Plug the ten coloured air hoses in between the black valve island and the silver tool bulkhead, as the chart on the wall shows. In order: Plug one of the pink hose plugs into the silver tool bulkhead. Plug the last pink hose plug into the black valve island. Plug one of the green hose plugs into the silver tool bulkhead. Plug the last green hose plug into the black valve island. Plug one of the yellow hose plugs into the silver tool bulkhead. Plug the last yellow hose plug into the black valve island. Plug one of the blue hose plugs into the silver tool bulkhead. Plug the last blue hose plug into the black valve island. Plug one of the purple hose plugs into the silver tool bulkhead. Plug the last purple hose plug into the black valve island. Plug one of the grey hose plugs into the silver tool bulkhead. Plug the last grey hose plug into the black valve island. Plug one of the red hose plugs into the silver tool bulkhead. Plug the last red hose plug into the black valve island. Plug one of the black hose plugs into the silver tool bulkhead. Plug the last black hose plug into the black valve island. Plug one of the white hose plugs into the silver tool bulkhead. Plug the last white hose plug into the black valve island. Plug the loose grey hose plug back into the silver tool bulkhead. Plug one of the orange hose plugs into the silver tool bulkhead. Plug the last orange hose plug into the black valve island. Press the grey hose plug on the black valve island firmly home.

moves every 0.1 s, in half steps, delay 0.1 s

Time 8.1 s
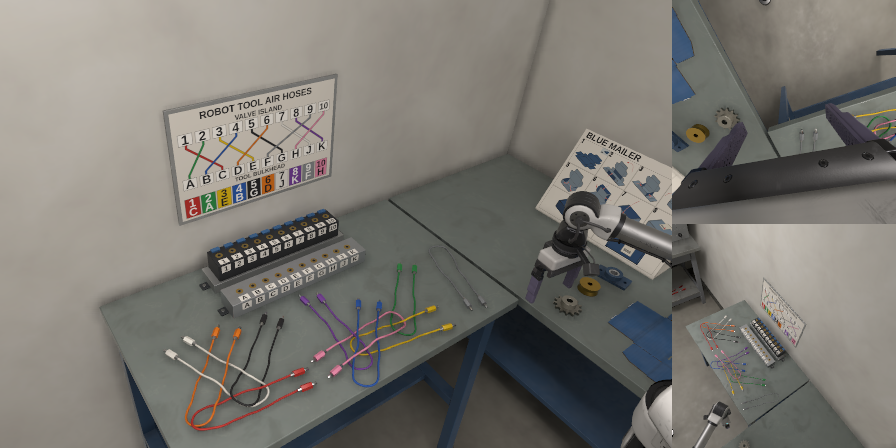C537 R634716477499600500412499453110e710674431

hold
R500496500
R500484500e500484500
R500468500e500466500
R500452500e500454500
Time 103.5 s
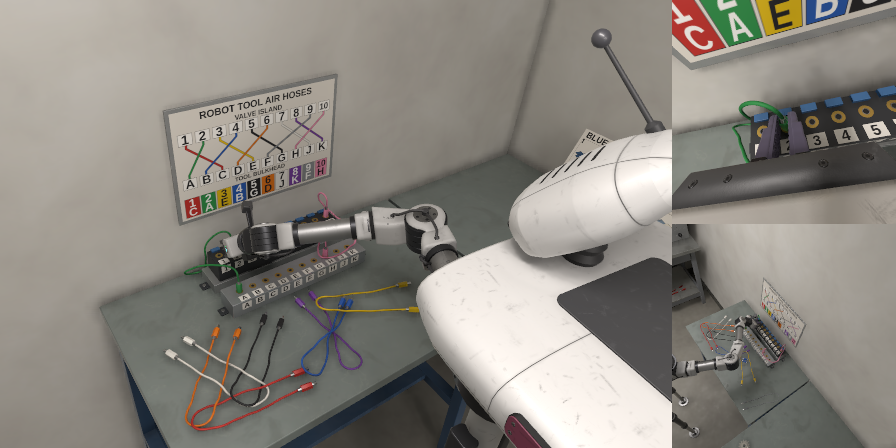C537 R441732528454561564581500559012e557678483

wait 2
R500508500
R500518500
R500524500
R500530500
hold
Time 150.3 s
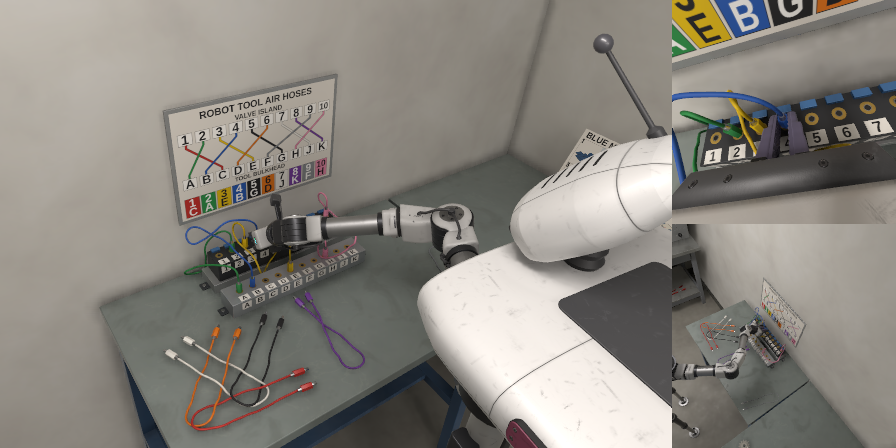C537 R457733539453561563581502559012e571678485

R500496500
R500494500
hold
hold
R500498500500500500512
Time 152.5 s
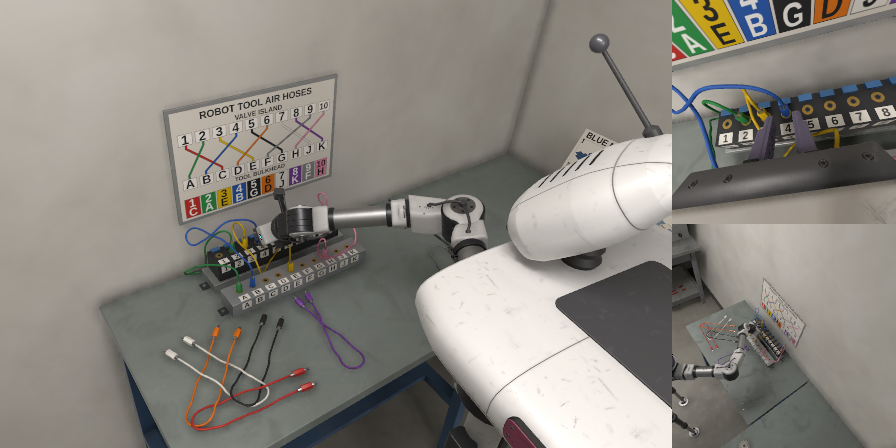C537 R462725532453567558578500562024e576671484

R554430429483464485500
R552452431483456483500
R552476435485448481500
R549498441487442481500
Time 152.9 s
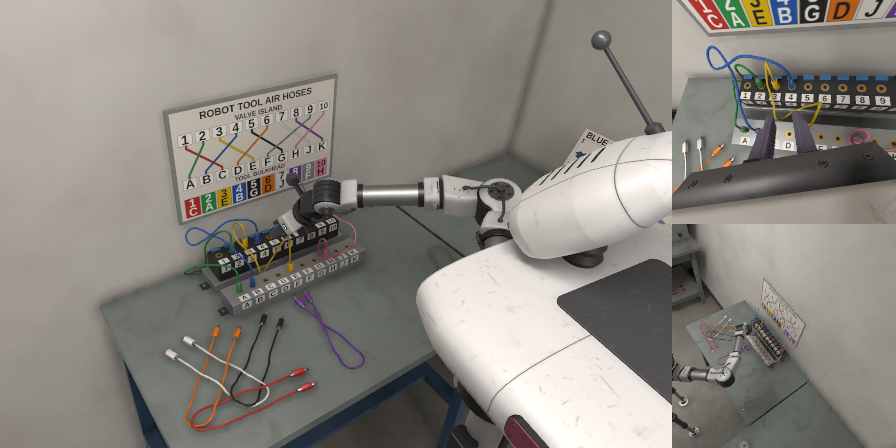C537 R474712518448577537559500581024e591657479

R547512443489438481500
R547520443491438478500
R547522445495438478500
R541520452497436478500
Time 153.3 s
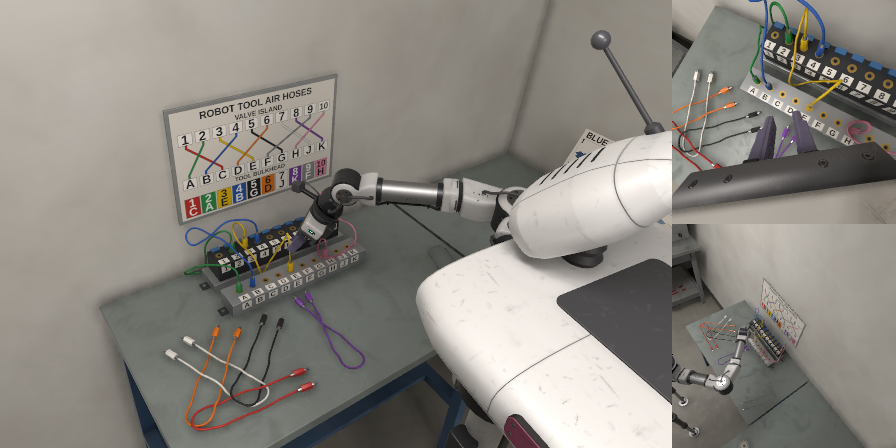C537 R484715506450586510519500598024e600661477

R536522460499436478500
R527522474501438478500
R517520489503438480500
R510520497505438480500
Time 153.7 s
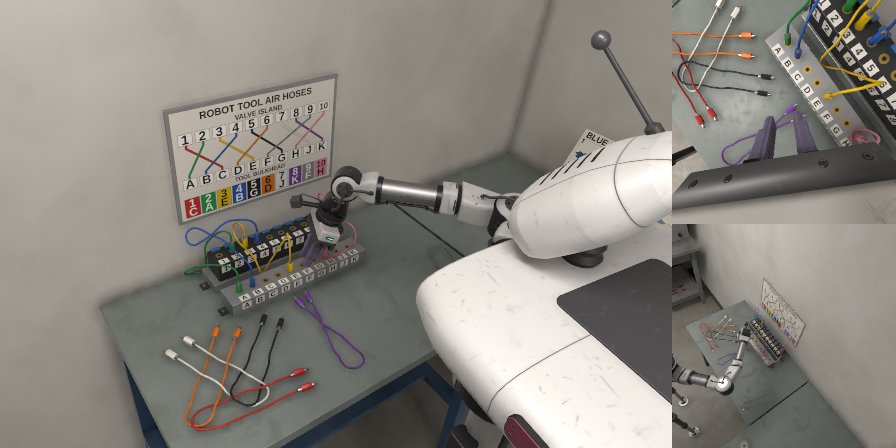C537 R491719499464593491474499597024e600666479

R506522502507438480500
R504520504511438481500
R506520506513438483500
R506520506515440483500
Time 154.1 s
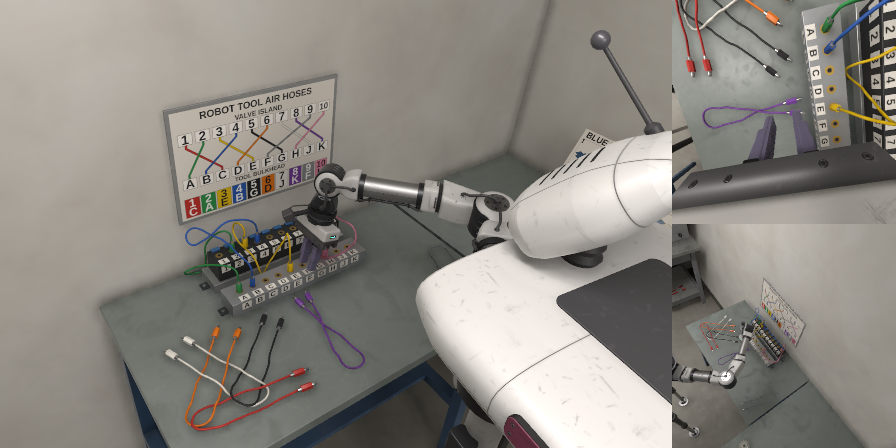C537 R492723499482597485434500575024e591667482

R506520506515440485500
R506522504517438489500
R506524504520438491500
R504528506520438493500
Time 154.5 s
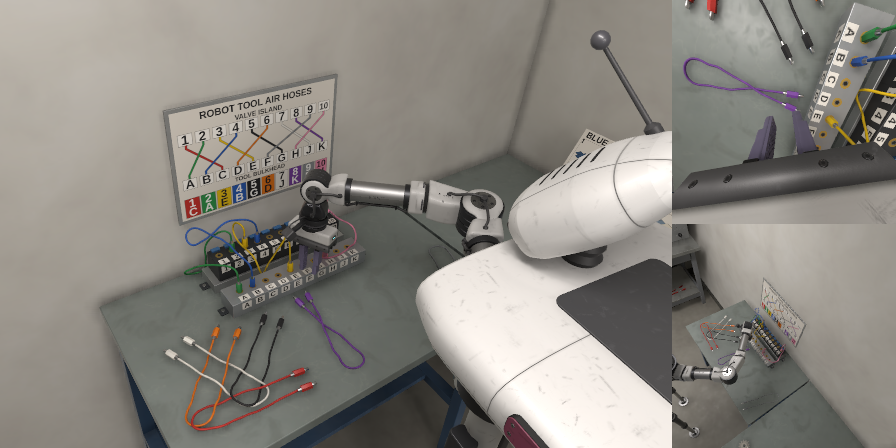C537 R494728500497600493408500539024e584667483

R504530508520440495500
R504534506520440497500
R504532506522440499500
R504532508520440501500
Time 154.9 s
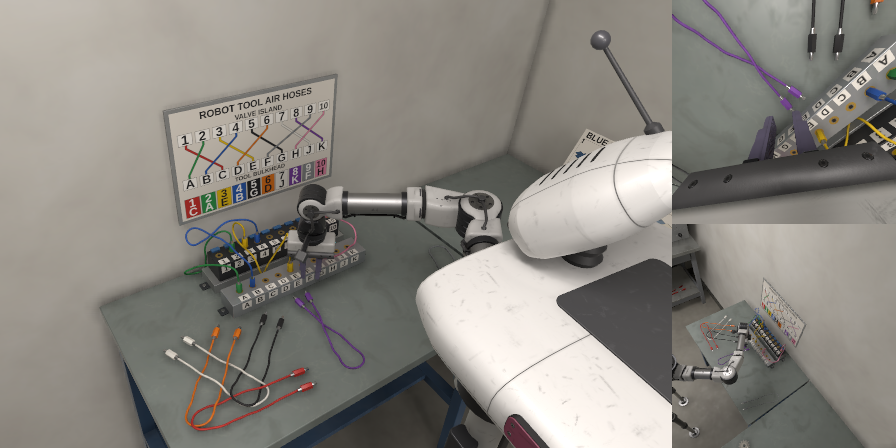C537 R494734502500600507400500496024e584668483

R502528508518444503500
R502524506514456505500
R502516504510470505500
R502508502504484502500
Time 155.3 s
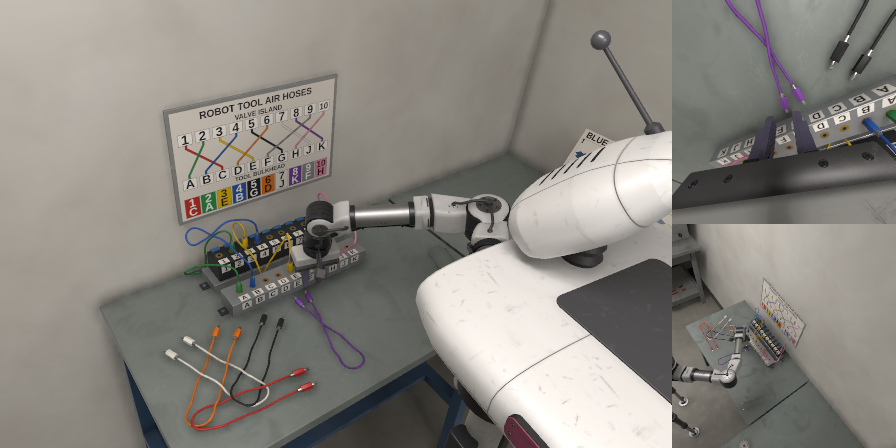C537 R495740503492598518408500461024e588669482

hold
R500500500500500500500
hold
R498502500502500502500
R496512508514502507500
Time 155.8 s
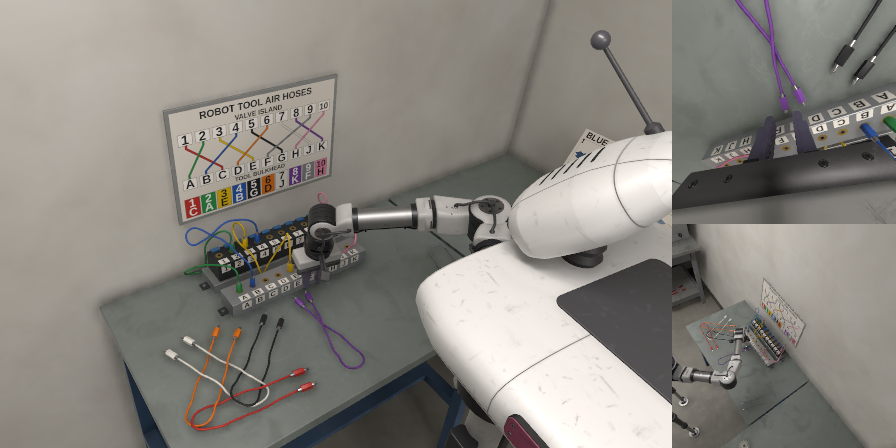C537 R495741503491598519410500456024e590670482

R493526516527502513500
R491538523541502518500e520524499
R487544525549500523500
R489546521543500522500
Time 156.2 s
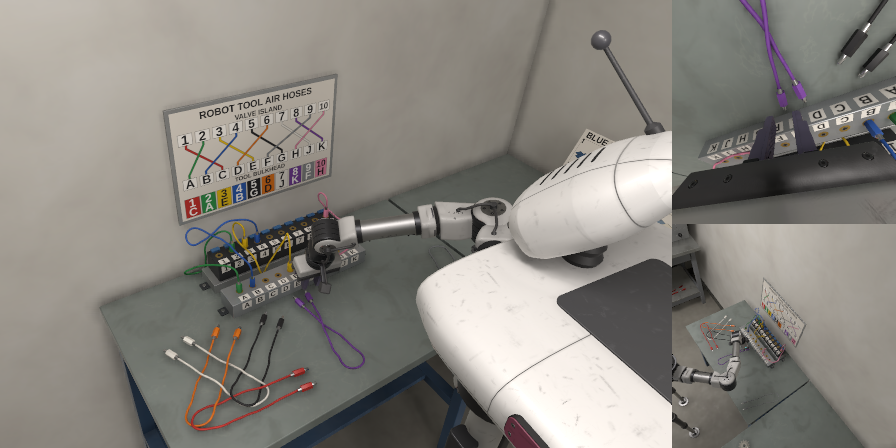C537 R494745506484592536409501458024e592672482

R491544515533500516500
R494536506521500509500
R498528500510500505500
hold
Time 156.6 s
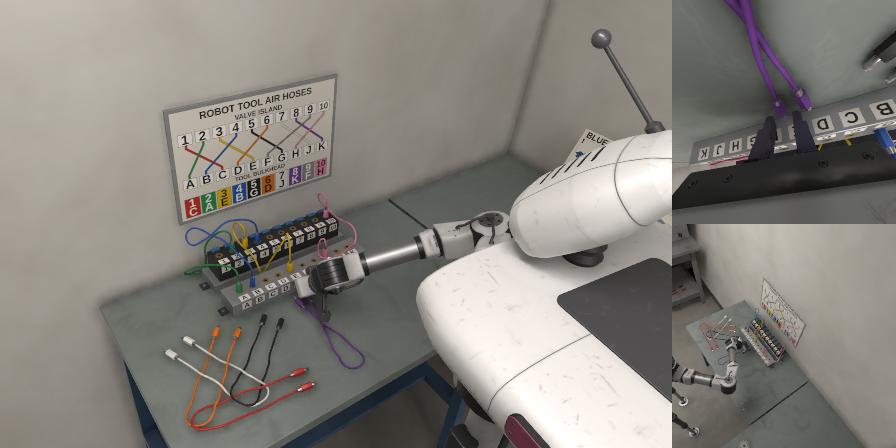C537 R492754509474578557409500458024e594680482

R500506500
hold
R500500500
hold
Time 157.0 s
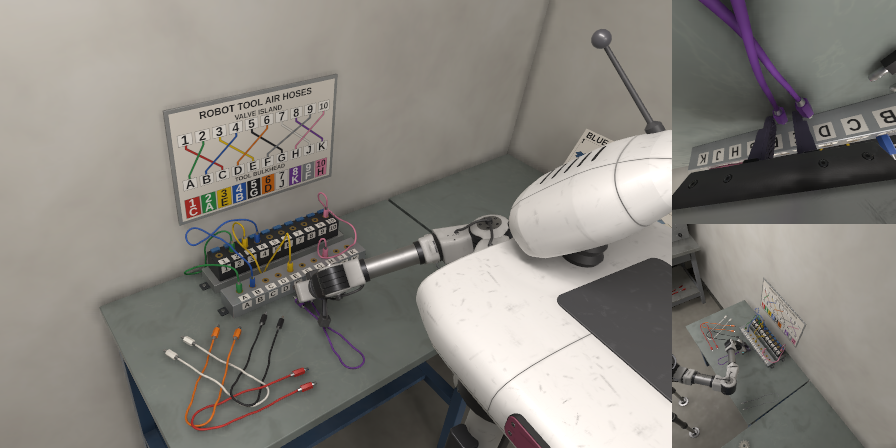C537 R492756509473577558409500458024e594682482

hold
hold
R500498502
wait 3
R504500492
R509500483
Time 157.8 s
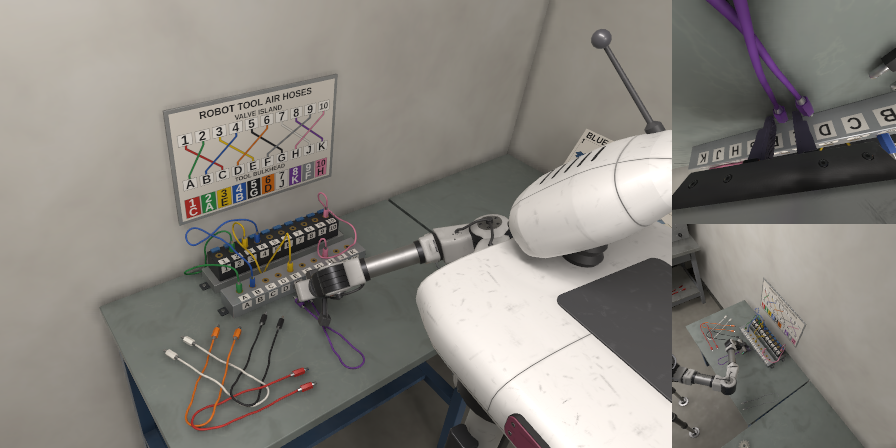C537 R492756510473577558409500458024e594682482

R511500479
R509500479
R505500488
hold
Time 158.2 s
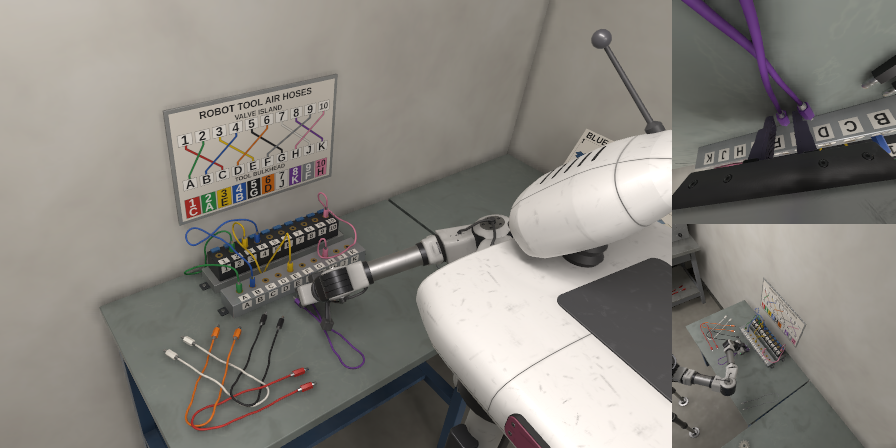C537 R494756506473577558409500458024e596682482

hold
hold
hold
hold
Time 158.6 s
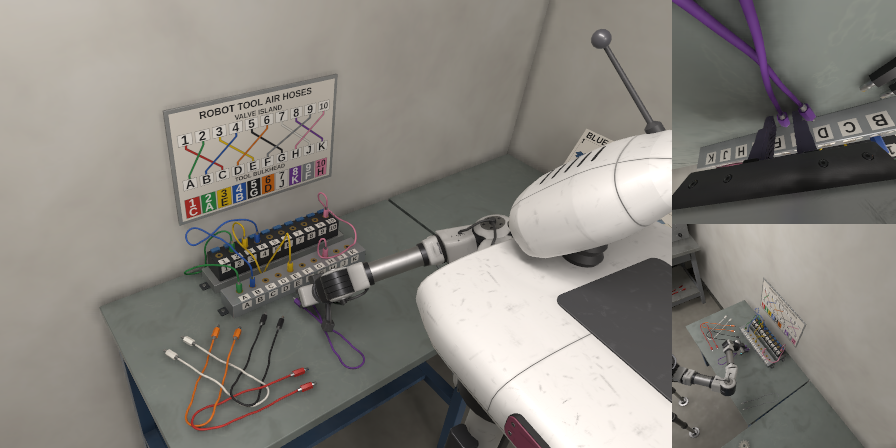C537 R494756505473577558409500458024e596682482

R500502498
hold
hold
hold
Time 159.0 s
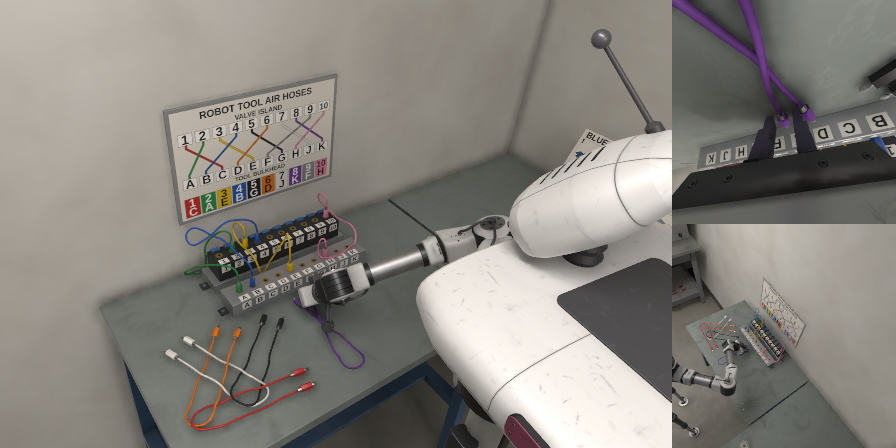C537 R494756505473577558409500458024e596682482

hold
R500500500500500500476
hold
R500500502
hold
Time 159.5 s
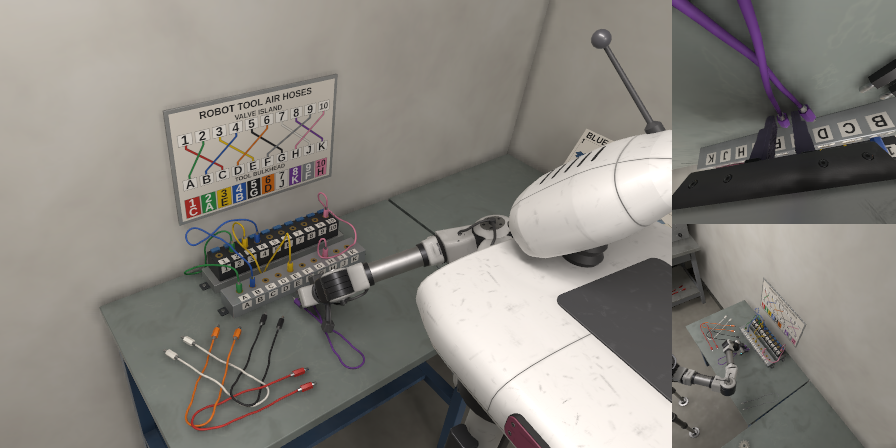C537 R494756505473577558409500458014e596682482

hold
hold
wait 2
R500478500498502498500
R502454500494508496500
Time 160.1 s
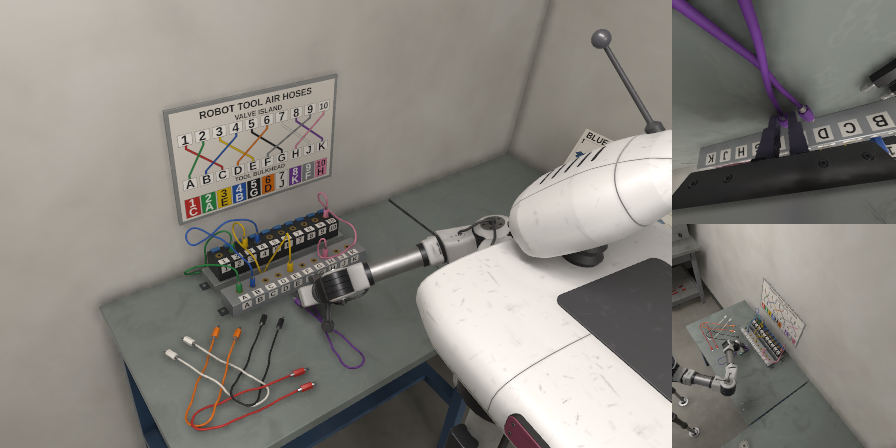C537 R494756505473577558409500458012e596682482

R504432500486522495500
R506422502478534493500
R512430505472544494500
R521446509470552494500
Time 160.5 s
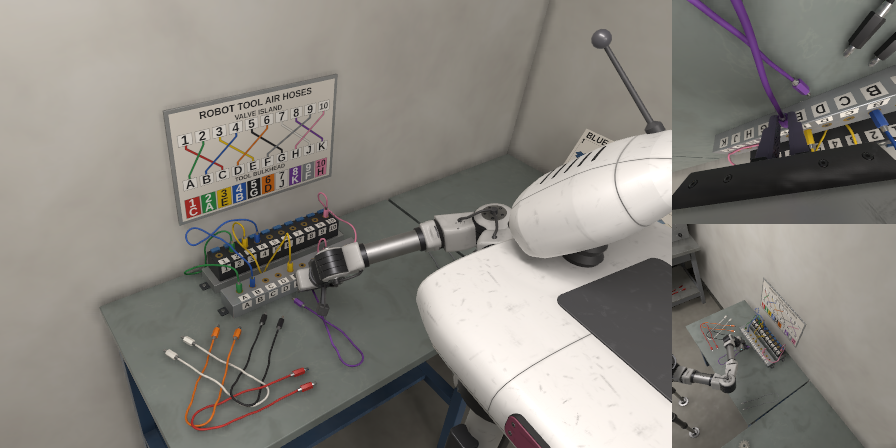C537 R495744506483583553404500471012e593673482

R529462512470556498500e480496503
R531472512470558500500
R535478512470558504500
R533476514472558508500
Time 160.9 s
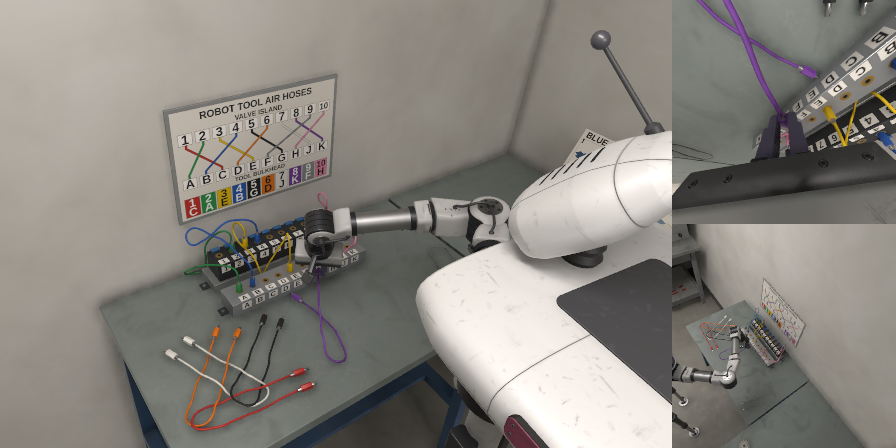C537 R501735508503593536401500510012e589671482

R533476514472558510500
R533478516475558511500
R533480518475558515500
R531480518477558519500
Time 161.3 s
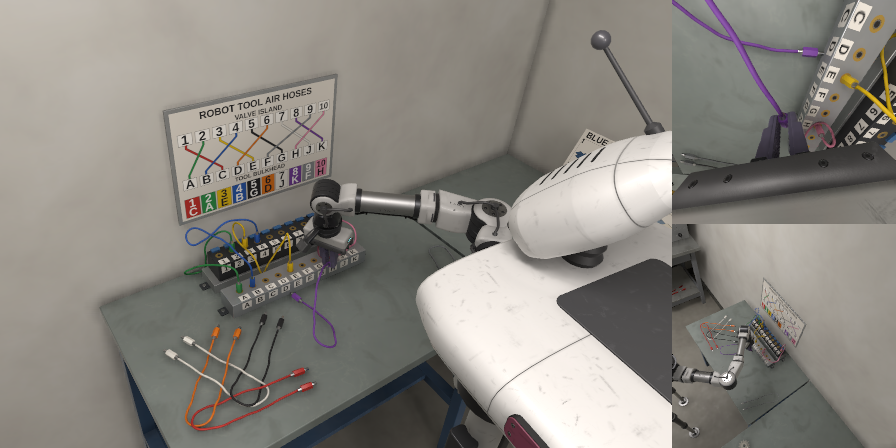C537 R507730511508599514414500550012e591672482

R529480520479558521500
R529482520483558521500
R529482520485556523500
R529480520487556527500
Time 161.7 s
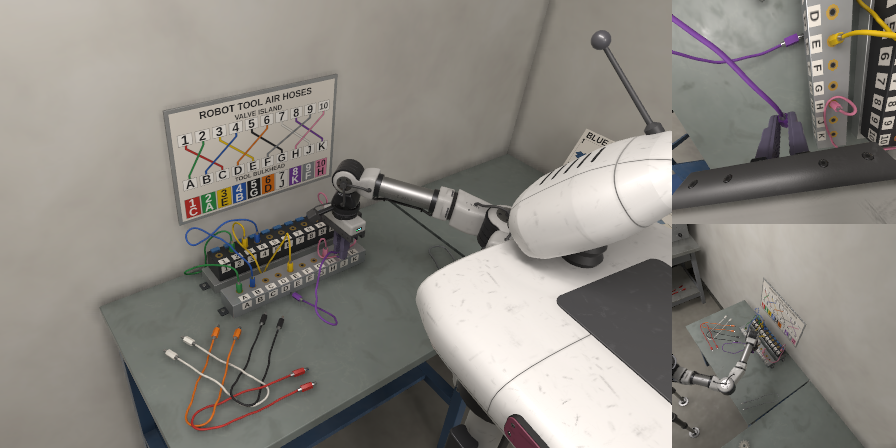C537 R514725515496600497442500582012e599675480

R529480520490558529500
R529480520492558529500
R525480525496558528500
R520480533498558530500
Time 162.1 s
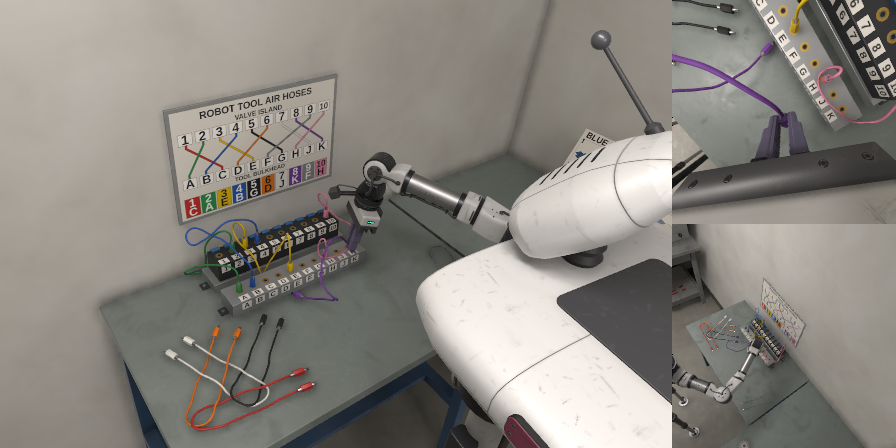C537 R520721520474597495481500598012e611680476

R514480541502556530500
R509480548506556530500
R505480552508558528500e535526476
R505480554512558527500e527524480
